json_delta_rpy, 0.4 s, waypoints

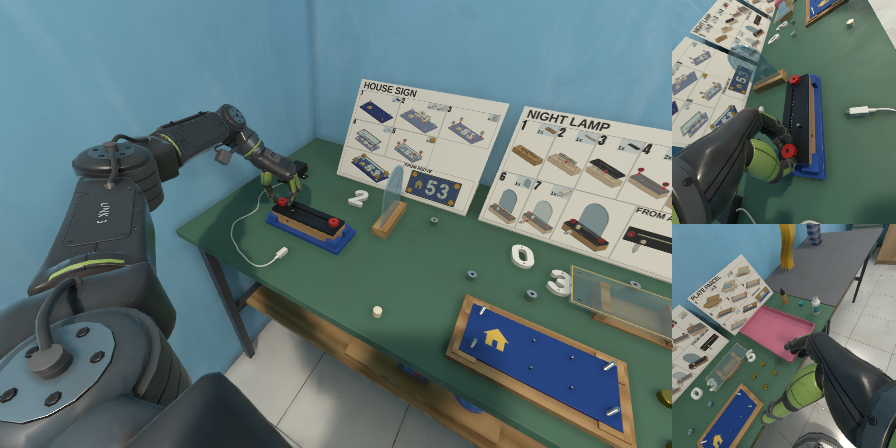R 323 -363 1107, 55 52 -65, 46 -84 -27, 96, tips 15 -12 123, 21 106 124, 4 106 125, -13 107 122, -28 104 102. L 481 550 847, 1 1 -100, -58 81 0, 17, tips 16 -29 124, 24 -61 125, 6 -59 125, -10 -43 56, -22 -42 50. Base. Head 39 41. Camera 86 53 1306, 58 47 -66, 63 -78 0

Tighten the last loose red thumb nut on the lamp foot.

{"right": {"position": {"x": -0.3, "y": 0.4, "z": 0.3}}, "left": {"position": {"x": -1.0, "y": 1.0, "z": 1.1}, "rotation": {"roll": -0.4, "pitch": 0.3, "yaw": -2.6}, "grip": 0.29, "thumb": {"thumb_x": 0.1, "thumb_y": 6.9, "thumb_z": 0.1}, "index": {"index_x": 0.1, "index_y": -7.7, "index_z": 0.3}, "middle": {"middle_x": 0.0, "middle_y": -8.9, "middle_z": 0.1}, "ring": {"ring_x": 0.1, "ring_y": 1.3, "ring_z": 1.1}, "little": {"little_x": 0.2, "little_y": 1.0, "little_z": 0.9}}, "base": {"forward": 0.0, "left": 0.2, "turn_left": 0.0}}
